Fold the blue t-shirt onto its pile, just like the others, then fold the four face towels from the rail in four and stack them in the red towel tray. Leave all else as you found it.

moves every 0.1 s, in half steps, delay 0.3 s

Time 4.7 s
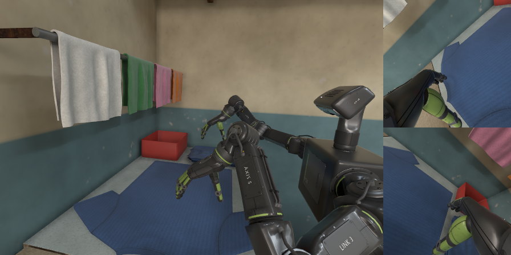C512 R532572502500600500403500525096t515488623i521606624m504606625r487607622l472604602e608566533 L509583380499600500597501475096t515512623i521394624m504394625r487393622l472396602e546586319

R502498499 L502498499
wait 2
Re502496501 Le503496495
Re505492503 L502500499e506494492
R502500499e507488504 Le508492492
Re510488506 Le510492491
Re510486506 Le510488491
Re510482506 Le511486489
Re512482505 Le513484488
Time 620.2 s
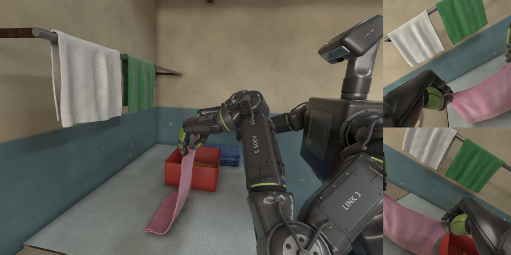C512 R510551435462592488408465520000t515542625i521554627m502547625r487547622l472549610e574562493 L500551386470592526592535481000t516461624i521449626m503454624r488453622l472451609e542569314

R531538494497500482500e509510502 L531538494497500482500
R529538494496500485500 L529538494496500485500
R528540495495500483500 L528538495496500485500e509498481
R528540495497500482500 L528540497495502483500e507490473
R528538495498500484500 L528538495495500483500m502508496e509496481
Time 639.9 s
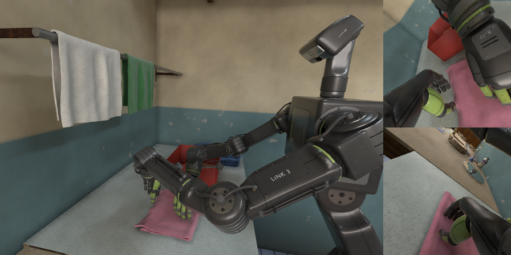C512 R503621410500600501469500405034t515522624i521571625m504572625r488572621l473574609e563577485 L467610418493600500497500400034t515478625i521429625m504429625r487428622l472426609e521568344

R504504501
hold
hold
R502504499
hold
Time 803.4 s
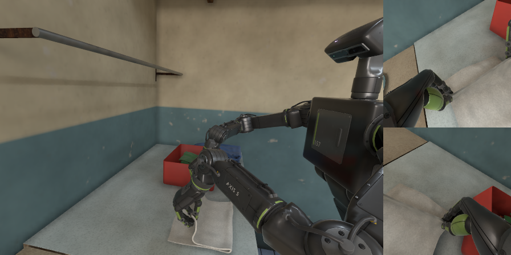C512 R512606433521595476405526520000t514540625i521552626m502549625r487547622l473549610e574551501 L502606383528595513595475480000t513461624i521451625m502452625r487453621l473451609e554564307

R489534505499500496500 L486532504501500496500e494506518
R490530503499500496500 L490530503499500496500
R494522502 L494522502
R496516501499500498500 L496516501
L500508500500500500500
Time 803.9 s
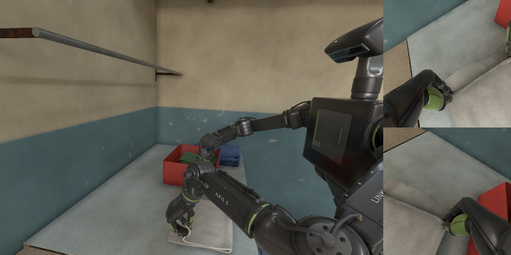C512 R508616434525594475407530520000t514540625i521552626m502549625r487547622l473549610e573555497 L499615384533594512593470480000t514461624i521451625m502452625r487453621l473451609e552565312

R502500499
hold
hold
R498498501t505535482i498481491m503492495r500502500l499503500 L500498500499498498500t506469484i498518491m503507495r500498501l499498500
R496498501499500498500t503514493i499497498m502503499r500508500l496511501 L496498501t503489495i499501499m502496499r499488502l497489501
R494496502499500496500t501489499i500514500m502521502r498526502l498520501 L494498502501500496500t502512500i500484501m500479502r499479501l498481501
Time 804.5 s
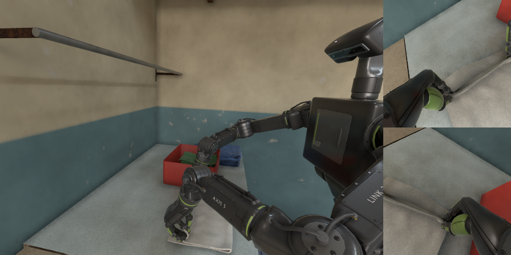C512 R508618434526593475407531519000t514540625i521552626m502549625r487547622l473549610e573556497 L498618385533594512593469480000t514461624i521451625m502452625r487453621l473451609e552566313

R494496502t500479499i499519500m500524501r499527501l500520500 L496500501t501521501i500477500m500476501r500478501l500478500
R496498501501500498500t500475500i499518499m501520499r501517499l502514499 L496500501499500498500t501524501i500478498m501481499r501487499
R496498501501500498500t500485500i500512499m501508498l501508499 L496498501499500498500t500513501i500488499m501492499r501491499l502492499
R494498502499500498500t500496500i500504499l501506499e492492494 L494496502499500498500t500504500i500497500r501496499l501496499
R492498502 L492498500t500499500
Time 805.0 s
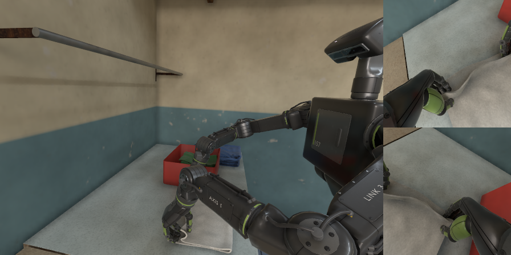C512 R506618435528593475408533519034t515523624i521570626m503573626r486574623l471571610e572556495 L496618385536592512592467481034t515477624i521429626m504427626r487429623l471427610e551566315

R488496501 L488498503
R482498503 L484498502
R478496504501500502500 L480496503501500502500
R479494506501500504500 L476494504501500504500
R478492504502500506500 L477492506502500506500
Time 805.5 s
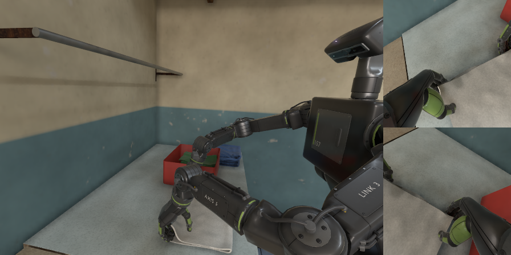C512 R502618436529592474408534519041t515519624i521575625m504575625r488575622l472577609e570555493 L493618386537592512592465481040t515481624i521426626m504425625r488426622l472424609e550565318

R480488503502502506500 L480488503500500506500
R483482505502500508500 L484484502500500508500
R486478504503500510500 L486478502503500510500
R492474500503500510500 L492474500503500510500
R496470499500500508500 L496470499503500510500
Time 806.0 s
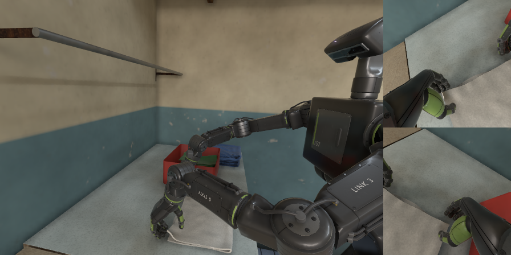C512 R496616437525594476407530520041t515519624i521575625m504575625r488575622l472577609e568554492 L486616387533594512593470481040t515481624i521426626m504425626r488425622l472424609e548563321

R498470501502500508500 L500470500502500508500
R501472498502500508500 L501472498502498508500
R505474497503500510500 L503472497502498508500
R506472498503500510500 L505472497502500508500
R508474498502500508500 L508474498502500508500
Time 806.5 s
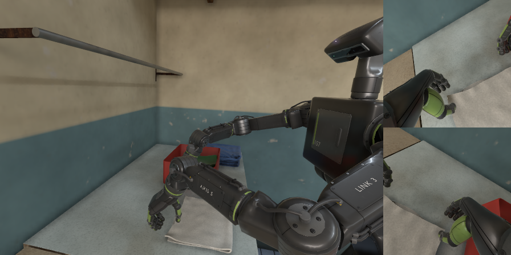C512 R494609437517596477405522520041t515519624i521575625m504575625r488575622l472577609e569551494 L485609387525596515596478480040t515481624i521426626m504425626r488425622l472424609e548562318

R507476496500500506500 L507478496502500508500
R505480497501500504500 L507482496502500506500
R506486498501500504500 L505486497
R505492497 L504492499
hold
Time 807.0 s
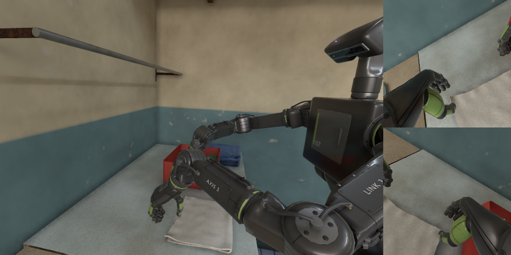C512 R495603437510597479403515521041t515519624i521575625m504575625r488575622l472577609e570550496 L485603387518597516597485480040t515481624i521426626m504425626r488425622l472424609e549561314

hold
hold
R508494498500496500500t500503500i500499500r500499500l500498500 L501494502499506502500t500501500i500499500m500499500r500499500l500499500
R513490494501490502500t501509499i500496500m500499500e502490506 L499490502499512504500
R518486491503484503500t500503500i500499500m499500500 L497488505499518504500r500499500
R525482487503480503500t500507499i500496500m500498500 L495488505499522504500
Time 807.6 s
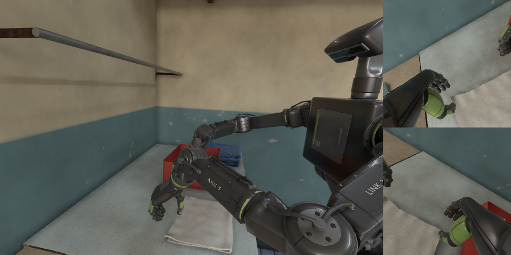C512 R496602436510597479403514519040t515520624i521574625m504575625r488574622l472577609e570550497 L485602387518597516597486479040t515481624i521426626m504425626r488425622l472423609e549561314

R529480486503476505500t499496500i500501500 L496486509499526504500
R531480483502474506500 L496486509497528505500
R531482483502474506500t500495501 L497486511498530507500
R530484482503474505500 L499488513500530506500
R532486479503472503500 L501490512499530504500e490486511
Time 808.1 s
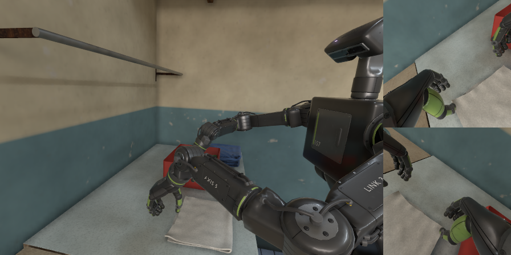C512 R501598433509598483401510503033t515524624i521572625m504573625r488574622l472575609e573547500 L484600388517598511591489461042t515481624i521425626m504424626r488424622l472423609e548558315

R532488479503472503500 L501492512497530505500
R532492479503472505500 L503492512498530507500
R532494479503472505500 L505494511500530506500
R531496477501472504500 L506496513500530506500
R531498475501472504500 L506498513500528506500
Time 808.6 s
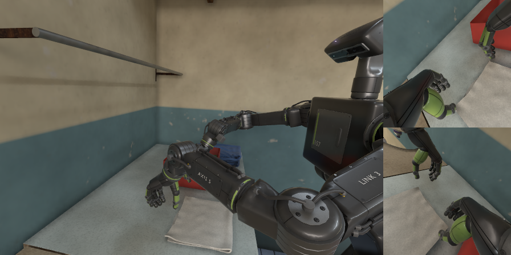C512 R509595429509599488403506477037t515521624i521573625m504573625r488574622l472575609e575546503 L483598392514599504577492437042t515481624i521425626m504424626r488424622l472423609e546556318

R531500475503470503500 L508498514502528506500
R531502475503470503500e498494501 L510500516502528506500
R530502471501470504500 L513504517502528506500
R530502471501470504500 L515504519502528506500
R529504469501470504500 L515504519501528504500
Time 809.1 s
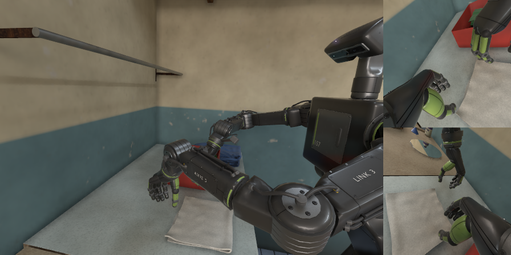C512 R517595423507599492413503452037t515521624i521573625m504573625r488574622l472575609e576545504 L484597395509600501557495418042t515481624i521425626m504424626r488424622l472423609e545556321

R529506469501470504500 L515506519501528504500
R529508467503470503500 L515508519502528506500
R527508468503470503500 L515508519502528506500
R527510468501470504500 L515508519502528506500
R527512468501470504500 L515512519502528506500
